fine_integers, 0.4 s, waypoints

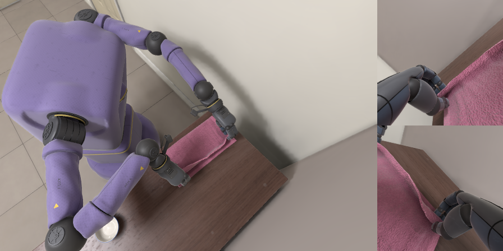R 505 -379 29, -1 1 -100, 73 -68 -2, 9, tips 17 28 105, 26 53 106, 7 53 106. L 705 -220 32, 27 -33 -90, -59 68 -43, 14, tips 17 -26 106, 26 -55 106, 7 -55 106. Camera 564 -497 776, -2 40 -92, 100 -3 -4
50474,-37880,2859,-28640,-12520,126,906,1675,2810,10542,2632,5277,10634,718,5277,10634,70460,-22019,3158,-10162,27497,-6248,1369,1683,-2567,10560,2632,-5496,10632,718,-5496,10632

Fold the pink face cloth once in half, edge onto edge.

51266,-38600,2903,-28837,-12607,68,2749,1669,1820,10540,2632,6235,10636,718,6235,10636,70983,-22641,3416,-9920,27141,-7147,2437,1675,-2037,10572,2632,-6052,10632,718,-6052,10632
